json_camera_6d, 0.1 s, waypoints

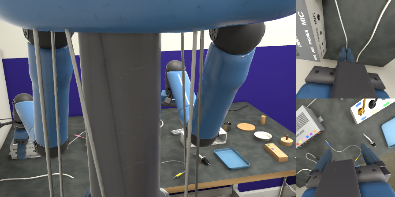R 97 85 1283, -2 87 49, 99 9 -10, 94. L -504 226 1232, -16 94 30, 22 33 -92, 6. Base. Camera 688, 0 -94 -34
{"right": {"position": [0.097, 0.085, 1.283], "rotation": [0.132, -0.486, 0.864, 0.991, 0.087, -0.103], "gripper": 0.094}, "left": {"position": [-0.504, 0.226, 1.232], "rotation": [0.962, 0.086, 0.258, 0.217, 0.330, -0.919], "gripper": 0.006}, "base": [0.000, 0.000, 0.000]}

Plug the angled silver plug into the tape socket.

{"right": {"position": [0.098, 0.085, 1.283], "rotation": [0.132, -0.486, 0.864, 0.991, 0.087, -0.103], "gripper": 0.094}, "left": {"position": [-0.521, 0.233, 1.258], "rotation": [0.962, 0.084, 0.259, 0.219, 0.329, -0.918], "gripper": 0.000}, "base": [0.000, 0.000, 0.000]}
